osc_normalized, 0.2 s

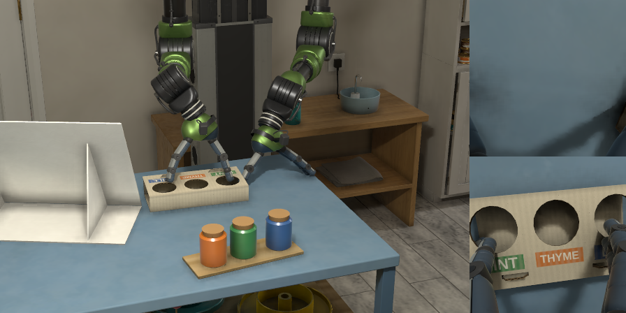R 490 -274 53, 35 -12 -93, -9 -99 9, 126, tips 0 -75 146, 12 74 147, -12 76 146. L 488 -73 -2, 34 7 -94, 15 -99 -2, 126, tips 0 104 126, 12 -103 129, -12 -102 129. Base. Camera 2184 -733 807, -88 29 -37, 31 95 -1

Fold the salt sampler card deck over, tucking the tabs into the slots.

[0.003, -0.002, -0.007, 0.007, -0.004, 0.008, -1.00, 0.000, 0.000, 0.000, 0.000, 0.000, 0.000, 0.000, -0.008, 0.002, 0.000, 0.000, 0.000, 0.000, 0.000, 0.000, -1.00, 0.000, -0.008, 0.004, 0.000, 0.000, 0.000, 0.000, 0.000, 0.000, 0.000, 0.000, 0.000]
